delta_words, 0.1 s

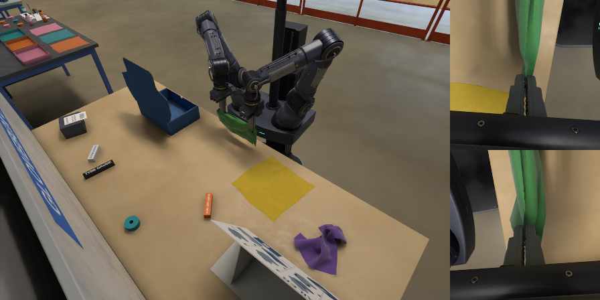R -57 737 1038, 0 100 0, -71 0 -70, 2. L 76 738 900, 0 100 0, 71 0 70, 2. Base. Camera 1675, -4 70 71, 100 6 0

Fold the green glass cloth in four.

R down 1 away 1 tipaway 0 close 2 L right 1 away 1 tipaway 0 close 2 B500500500
